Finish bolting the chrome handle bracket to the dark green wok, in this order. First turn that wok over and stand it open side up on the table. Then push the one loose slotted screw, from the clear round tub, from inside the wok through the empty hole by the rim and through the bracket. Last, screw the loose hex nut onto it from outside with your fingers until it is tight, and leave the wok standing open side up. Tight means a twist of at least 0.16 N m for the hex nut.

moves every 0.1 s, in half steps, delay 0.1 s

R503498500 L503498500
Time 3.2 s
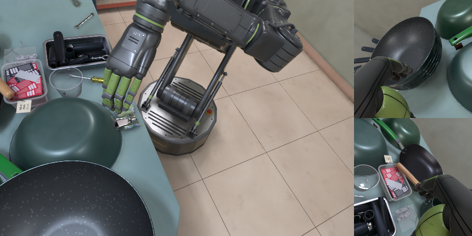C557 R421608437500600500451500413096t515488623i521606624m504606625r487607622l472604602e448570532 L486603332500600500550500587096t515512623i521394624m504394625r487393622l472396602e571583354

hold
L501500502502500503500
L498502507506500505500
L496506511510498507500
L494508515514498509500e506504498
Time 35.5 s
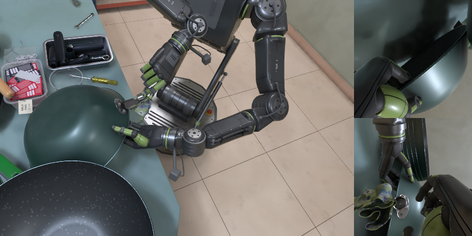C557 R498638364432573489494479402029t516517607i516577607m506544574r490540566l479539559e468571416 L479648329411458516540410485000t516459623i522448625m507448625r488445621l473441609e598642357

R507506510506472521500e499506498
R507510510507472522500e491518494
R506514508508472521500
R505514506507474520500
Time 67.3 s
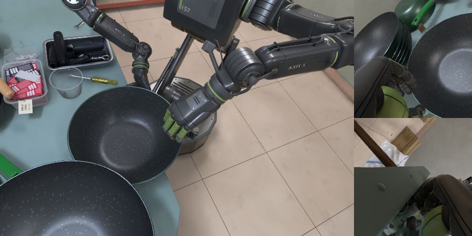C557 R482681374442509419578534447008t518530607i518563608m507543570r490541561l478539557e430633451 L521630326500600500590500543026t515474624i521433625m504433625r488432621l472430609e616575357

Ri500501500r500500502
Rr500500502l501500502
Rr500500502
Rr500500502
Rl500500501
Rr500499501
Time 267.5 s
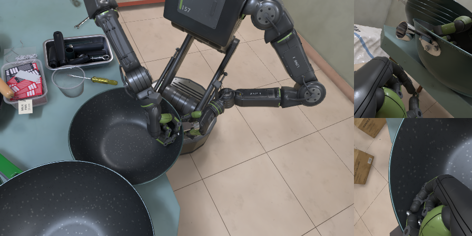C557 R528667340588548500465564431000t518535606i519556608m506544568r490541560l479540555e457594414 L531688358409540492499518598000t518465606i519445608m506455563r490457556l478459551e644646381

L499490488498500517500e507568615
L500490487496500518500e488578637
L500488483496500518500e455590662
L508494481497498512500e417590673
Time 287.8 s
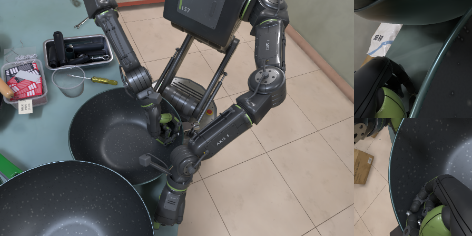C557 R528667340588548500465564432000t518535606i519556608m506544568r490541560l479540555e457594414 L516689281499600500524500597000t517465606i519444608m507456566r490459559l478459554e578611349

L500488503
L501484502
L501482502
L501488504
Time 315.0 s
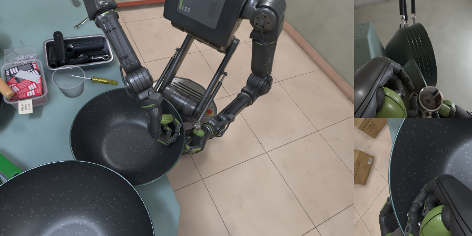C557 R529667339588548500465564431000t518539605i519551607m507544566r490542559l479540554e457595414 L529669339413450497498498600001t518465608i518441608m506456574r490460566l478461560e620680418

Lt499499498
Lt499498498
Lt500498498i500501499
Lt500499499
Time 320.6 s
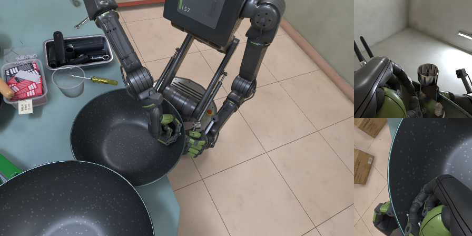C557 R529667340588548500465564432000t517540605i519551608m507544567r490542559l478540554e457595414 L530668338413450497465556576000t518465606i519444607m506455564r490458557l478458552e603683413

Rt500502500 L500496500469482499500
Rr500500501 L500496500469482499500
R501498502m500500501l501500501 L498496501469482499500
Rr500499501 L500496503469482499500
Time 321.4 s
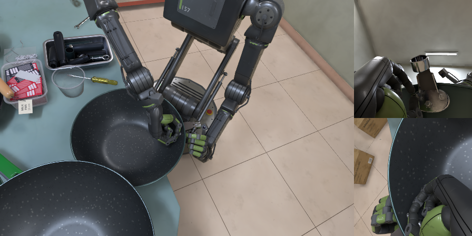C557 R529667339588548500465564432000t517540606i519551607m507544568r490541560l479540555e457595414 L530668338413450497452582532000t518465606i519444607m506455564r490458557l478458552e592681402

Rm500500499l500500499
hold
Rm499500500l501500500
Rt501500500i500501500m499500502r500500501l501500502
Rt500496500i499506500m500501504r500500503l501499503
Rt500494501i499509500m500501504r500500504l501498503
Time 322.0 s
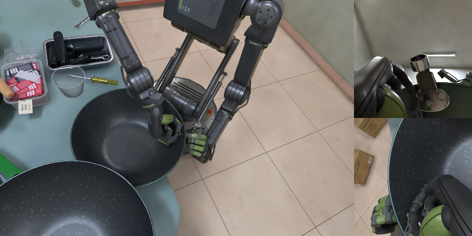C557 R529667339588548500465564431000t517539606i519551607m506544568r490541560l479540555e457595414 L530668338413450497452582531000t518465606i519444607m506455564r490458557l478458552e592681401

Rt500494501i499508500m500501503l500499503
Rt500495501m500500502r500500502
Rt500496501r500500502
Rt500499500m500499501l500500501
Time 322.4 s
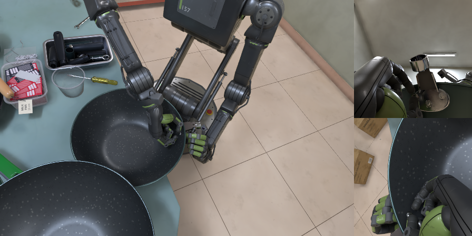C557 R530667339588548500465564432004t517534606i518560607m506545572r490541564l479539558e457595414 L530668338413450497452582531000t518465606i519444607m506455564r490458557l478458552e592681401

Rm500499501r500499501
Rt500501500
Rm500500501 L497496502
Rm500500501
hold
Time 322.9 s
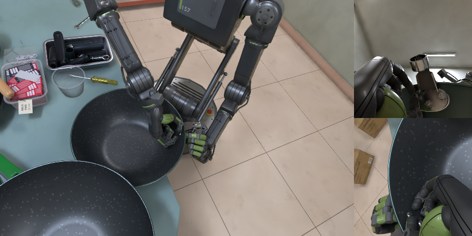C557 R530667339588548500465564432004t517533606i518561607m506544573r490540566l478539559e457595414 L530668338413450497452582531000t518465606i519444607m506455564r490458557l478458552e592681401

L498496501
R501498502
hold
hold
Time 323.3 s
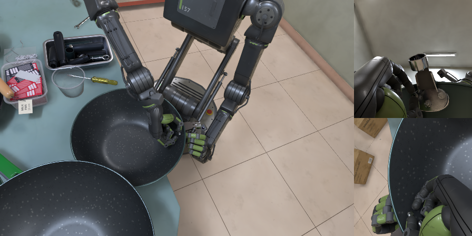C557 R530667339588548500465564432004t517533606i518561607m506544574r490540566l478539559e457595414 L529668338413450497452582531000t518465606i519444607m506455564r490458557l478458552e592681401

hold
hold
hold
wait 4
Ri500496501
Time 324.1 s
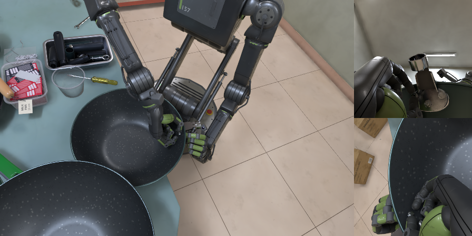C557 R530667339588548500465564432004t517533606i518561607m506544574r490540566l478539559e457595414 L529668338413450497452582531000t518465606i519444607m506455564r490458557l478458552e591681401

hold
Ri500495500
Ri501494499
Ri501494499
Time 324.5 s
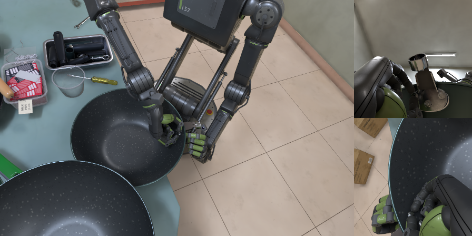C557 R530667339588548500465564432002t517533606i518556608m506544574r490540566l478539559e457595414 L529668338413450497452582531000t518465606i519444607m506455564r490458557l478458552e592681401

Rt500501499i500499499
Rt501504498i501498498m500500499r500500499l501501499
Rt501505498m500500497r500500497l501501498
Ri501497499l501500497
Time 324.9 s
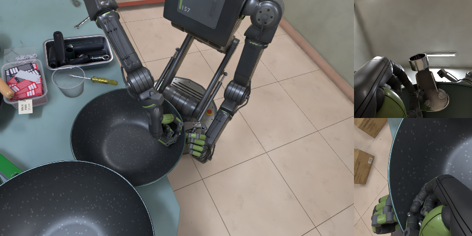C557 R530667339588548500465564432000t518534606i519555608m507544574r490540565l479539559e457595414 L529668338413450497452582531000t518465606i519444607m506455564r490458557l478458552e592681401

Rm500500497r500500497l500500497
R500498503i500496498m500500497r500500497
Rm500500497l500501498
hold
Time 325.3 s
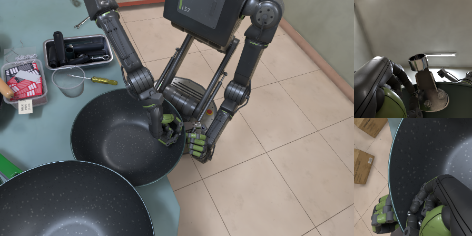C557 R530667340588548500465564431000t518535606i519554608m507544569r490540561l479539555e457595414 L529668338413450497452582531000t518465606i519444607m506455564r490458557l478458552e592681401

Rm500500498r500501498l500501499 L498496504
hold
hold
hold
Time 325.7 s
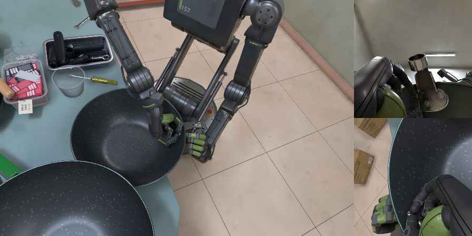C557 R530667340588548500465564431000t518535606i519554608m507544567r490541560l478541554e457595414 L529668338413450497452582531000t518465606i519444607m506455564r490458557l478458552e592681401

R501498502
hold
hold
hold
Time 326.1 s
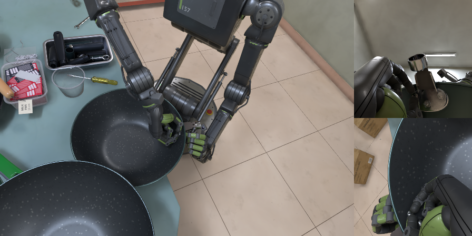C557 R530667340588548500465564432000t518535606i519554608m507544567r490541559l478541554e457595414 L529668338413450497452582531000t517465606i519444607m506455564r490458557l478458552e592681401

R501498502513508500500 Lt501496499
R501498502526516501500e511500494
R502498503531518501500
R501498504531518501500t501504498m500500499r500501499l501500499e516504491
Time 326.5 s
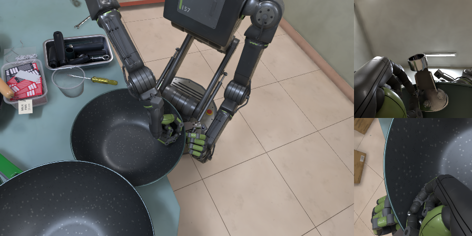C557 R530667340588548499460572443000t518535606i519554608m507544567r490541559l478541554e458595413 L529668338413450497452582531000t518465606i519444607m506455564r490458557l478458552e592681401

R501498502531518501500t501505498i501496498m500501498r500501498l501501498
R501498502532520503500
R501498502532520503500i501495498m500501497r500501498l500501498e522510489
R501498502530518503500
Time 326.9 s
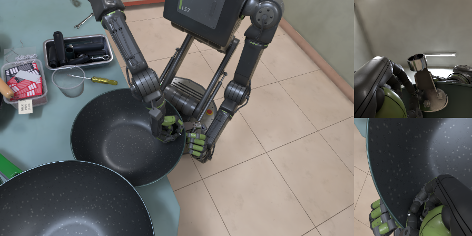C557 R530667340587549499453582468000t518535606i519554608m507545565r490542558l479542552e462594411 L529668338413450497452582531000t518465606i519444607m506455564r490458557l478458552e592681401

R501498502520510500500 L498498501
R500498503507504500500t500504498i500498498m500499500
hold
Rt501505498i501497498
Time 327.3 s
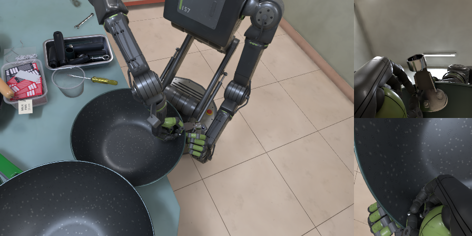C557 R530667340587550499451585481000t518535606i519553607m507545563r490542557l478542551e465596409 L529668338413450497452582531000t518464607i519444607m506455564r490458557l478458552e592681401

R500500503502500499500
R501498502513508500500e505518496
R501498502526516501500
R501498502531518501500e526528485
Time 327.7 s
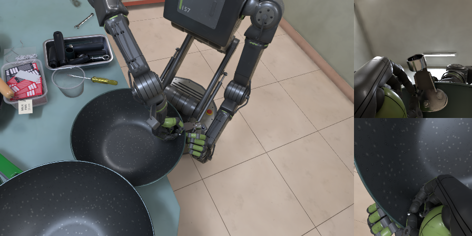C557 R530667340587550499450586488000t518535606i520553608m507544564r490542557l478542551e465598409 L529668338413450497452582531000t518464607i519443607m506455564r490458557l478458552e592681401

R501498502531518501500
R503498500531520501500e532532486
R503498500531520501500
R501498502531518501500e543532487
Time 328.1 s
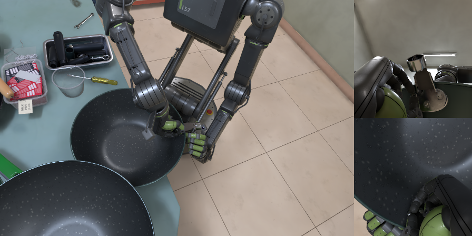C557 R530666340586551499450585516000t518535606i520553607m507544564r490542557l478542551e471603406 L529668338413450497452582531000t518464606i519443607m506455564r490458557l478458552e591681401

R501498502528518501500i500496498m500501499r499501499
R501500502518512501500
hold
R501500502
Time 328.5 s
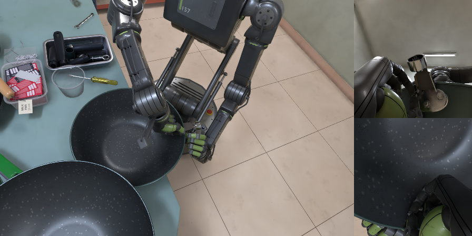C557 R530666340585552500451580535000t518535606i519553607m507545563r490543556l478542551e478608404 L529668338413450497452582531000t518464606i518443607m506455564r490458557l478458552e592681401

hold
hold
hold
R501498502e498512504
R500498503e495512504
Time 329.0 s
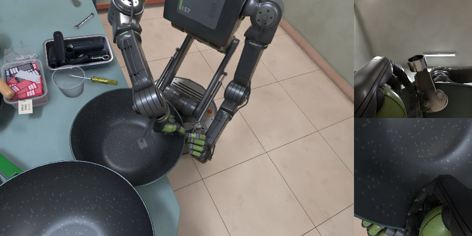C557 R530666340585552500451580535000t518535606i519553607m507545563r490543556l478542551e479608404 L529668338413450497452582531000t518464606i518443607m506455564r490458557l478458552e592681401

Re498510501
hold
hold
hold
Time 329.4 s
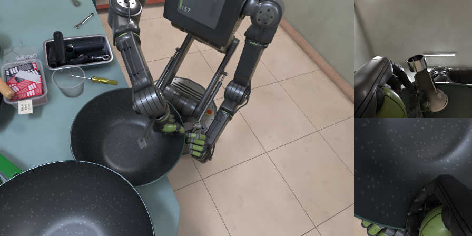C557 R530666340585552500451580535000t518535606i519553608m507545563r490543556l478542551e478610404 L529668338413450497452582531000t518464606i518443607m506455564r490458557l478458552e592681401

hold
R500496503
Re500510500
R498496501
hold
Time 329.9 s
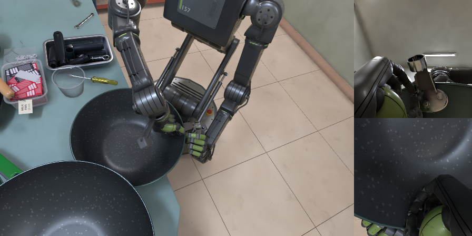C557 R530666340585552500451580535000t518536606i519553608m507545563r490543556l478542551e478610404 L529668338413450497452582531000t518464607i518443607m506455564r490458557l478458552e591681401

R500498503
hold
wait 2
R497496502
hold
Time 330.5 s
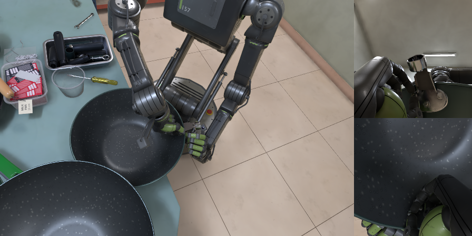C557 R530666340585552500451580535000t518535606i519553608m507545563r490543556l478542551e478611404 L529668338413450497452582531000t518464607i518443608m506455564r490458557l478458552e591680401

hold
Li500502499m500500501
Lt500498499m500501502r500500501l501501501
Lm500501503r500500502l501501502
hold
Lr500500502
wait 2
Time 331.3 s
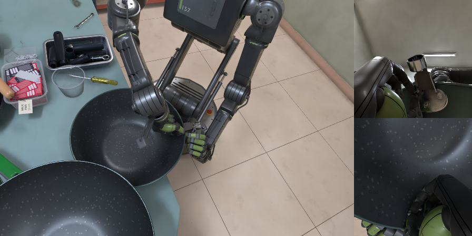C557 R530666340585552500451580535000t518536606i519553608m507545563r490543556l478542551e477611404 L529668338413450497452582531000t518464607i518443608m506456567r490458560l479459554e591680401

Ri501497498 Lt500499500i500501500r500500499
Rt500503498 Lt500501500i500499500
Lt500504500i499496500
Ri500497498m500500501 Lt500503500i499496500
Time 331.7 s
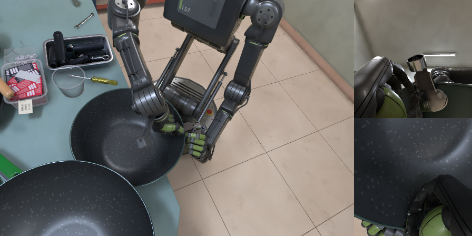C557 R530666340585552500451580535000t518536606i519553608m507545563r490543556l478542551e477611404 L529668338413450497452582531000t518464606i519443607m506456567r490458559l479459554e591680401

Ri500498499r500500501l500499501 Lm500500502r500500502l500500502
hold
Rm500499501 Li500499500m500500502
L500498503502500499500m500500502r500500502l500500502
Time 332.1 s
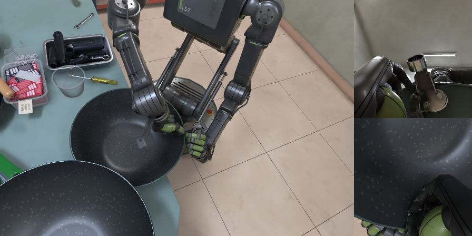C557 R530666340585552500451580535000t518535606i519553608m507545563r490543557l478541552e477611404 L529668338413450497452582531004t517467606i518439608m506456569r490458561l478460556e591680401

R500498503492494499500r500499501 L500498503506504498500m500500502
R500498503482488499500t500503499m500500501 L498498501513510498500m500500502r500500502l500500502
R500498503476488498500 L498496501516512498500m500500502r500500502
R500500503476488498500e464510512 L500496503516512498500m500500502
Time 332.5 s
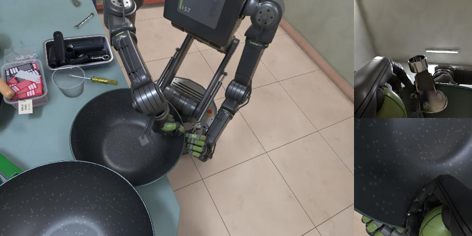C557 R530666340586552500450583525000t518536606i519554608m507544564r490542558l478541552e474611405 L529668338412452498455580539004t517467606i518439608m506457571r490458563l478460558e593681402

R500500503479486498500t500503499i500496499 L500498503515512496500m500500502l500501501
R500500503479486498500 L498498501515512496500m500500502r500501501
R500498500477488500500 L500498500515512496500
R501498502477488500500t501504498i501496498 L500498503516510498500r500501501l501501501
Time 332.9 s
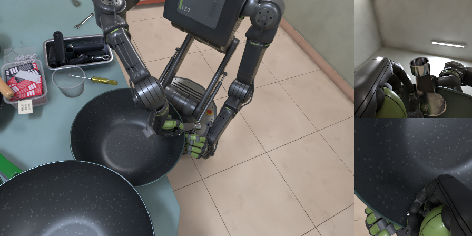C557 R530666340586551499449586506000t517536606i519553608m507544565r490542558l478541552e468612408 L529668338411454500461576552004t518467607i518439608m506457573r490459565l478460559e597682405

R500498503479486498500 L500498503516510498500
R500500503478486497500 L498498501515512496500
R501500502478488497500 L498498501515512496500
R501498502479488498500 L498498501515510496500
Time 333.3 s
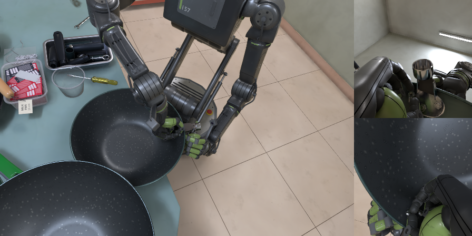C557 R530667340587550499451586486000t518536606i519552608m507544565r490542558l478541552e462613410 L529668338410456503468570564004t518467607i518439608m506457574r490460566l479461560e601682407

R501498502487492500500 L500498503509506498500
hold
Li500501500
hold
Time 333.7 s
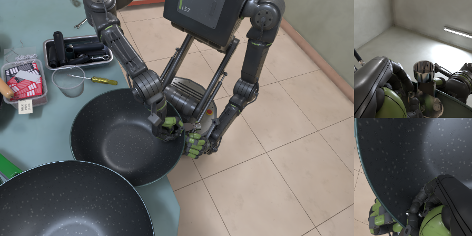C557 R530667340587550499452584477000t518536606i519552608m507544565r490542558l478541552e460614412 L529668338410457504471566569004t518467607i518439608m506457574r490460566l479461560e604682408

Rt500503499i500497499
Rt500501500i500499500
Rt500499500i500501500
Rt500496500i500503500
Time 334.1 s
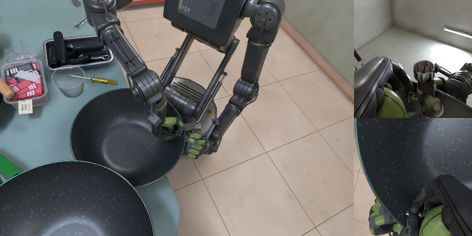C557 R530667340587549499452584477000t517536606i519552608m507544565r490542558l478541552e460614412 L529668338410457504471566569004t518467607i518439608m506457574r490460566l479461560e603682408

Rt500494501i499506500
Rt500493501i499510500m500499504r500500502l501499503
Rt501493501i499510500m500500506l500499503
Rt500494501i499504500m500500506r501497504
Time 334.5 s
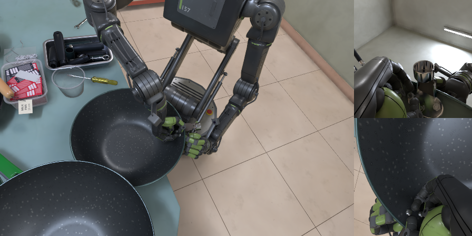C557 R530667340587549499452585477006t517531606i518561608m507544567r490542559l478540554e460614412 L529668338410457504471566569004t518467607i518439608m506457574r490460566l479461560e603682408

Rm499500505r500497504l500500502
Rt500497501i500498500
Rt500498500r500500502l501500502
R501498502t500499500m500500501
R500498500t500499501r500501502l500500502
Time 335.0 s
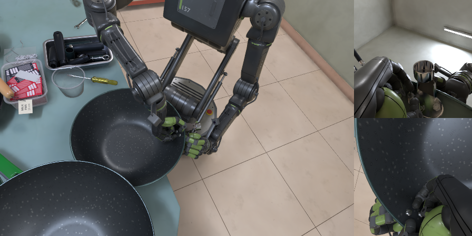C557 R530667340587549499452585477010t518527606i518562608m506543573r490539564l478540557e460614412 L529668338410457504471566569004t518467607i518439608m506457574r490460566l479461560e603682408

R500498500t500502501m500500501r500501502l500499503
R500498500t500504500
Rt500501500
Rt500502499i500497499m500500499r500500499l501500499
Rt500502499i501496499m500500497r500500497l501500497
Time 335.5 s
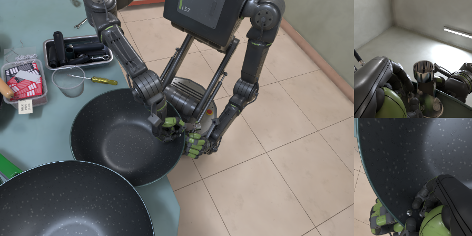C557 R530667340587549499452585477008t518530606i518562608m506543574r490540566l478539560e460614412 L529668338410457504471566569004t518467607i518439608m506457574r490460566l479461560e603682408

Ri500498499
Rt500501501i500502501m500501502r500500502l500500501
R500498500m500500502r500500502
R499498498m500500502r500500502
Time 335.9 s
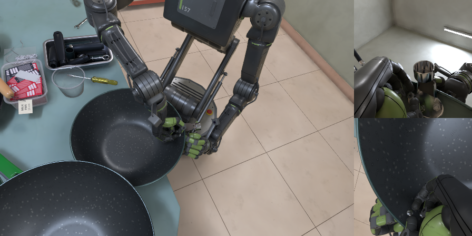C557 R530667340587549499452585477005t518532605i518560607m506543572r490540564l479539558e460614412 L529668338410457504471566569004t518467607i518439608m506457574r490460566l479461560e603682408

Rm500500501
R500500500
R500500500
R500500500
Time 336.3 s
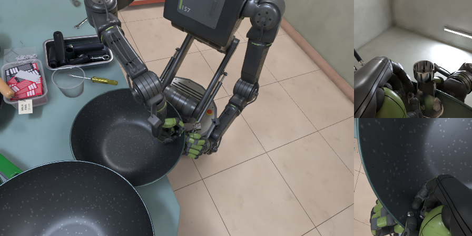C557 R530667339587549499452585477005t518532606i518562608m506543574r490540566l479539559e461614411 L529668338410457504471566569004t518467607i518439608m506457574r490460566l479461560e603682408

R500500500i499500500
hold
R500500503
hold
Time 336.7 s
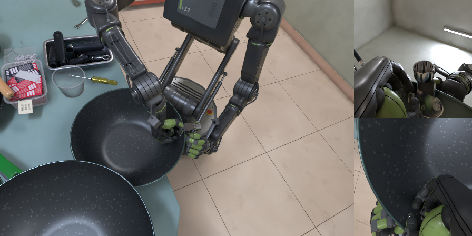C557 R529667339587549499452585477006t517532606i518562608m506543574r490540566l479539559e461614411 L529668338410457504471566569004t518467607i518439608m506457574r490460566l479461560e603682408

Rt500501500
hold
hold
hold
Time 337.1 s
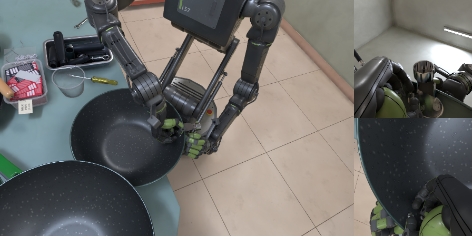C557 R529667339587549499452585477006t518532606i518562608m506543574r490540566l479539559e461614411 L529668338410457504471566569004t518467607i518439608m506457574r490460566l479461560e603682408

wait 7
Rt499502500
Rt499501500i500495500
Ri501495500 L500498500
Rt501500500i500495500
Ri501495500
